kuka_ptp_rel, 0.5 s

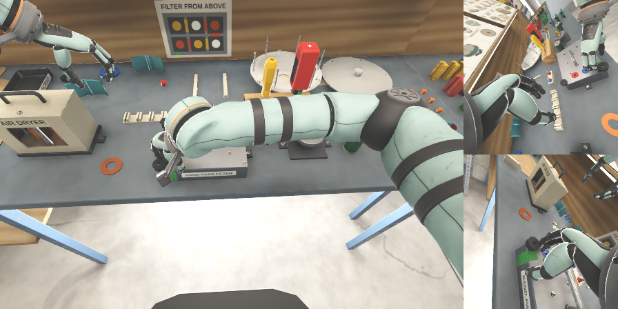R joints 85 25 -74 103 71 -78 78, 439 116 919, 0 0 -100, 70 72 0, 45, tips 13 13 105, 21 71 106, 6 70 106. L joints 80 73 -56 84 137 -82 -13, 564 262 1053, -1 0 -100, -45 89 1, 40, tips 13 -13 105, 20 -66 105, 5 -66 105. Torso joints 232. Base. Head -3 46. Camera 146 -1 1347, 59 -4 -81, -5 -100 1

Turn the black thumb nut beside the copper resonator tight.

R: PTP_REL {A1 0.68, A2 -2.12, A3 -1.40, A4 5.35, A5 -0.81, A6 -5.31, A7 8.84}
R: GRIP(38.8)
R: SET_index({index_x -1.2, index_y -3.0, index_z -0.8})
R: SET_middle({middle_x -0.2, middle_y -1.1, middle_z 0.0})
L: PTP_REL {A1 -0.20, A2 0.04, A3 0.09, A4 -0.30, A5 0.22, A6 -0.07, A7 -0.39}
L: GRIP(40.6)
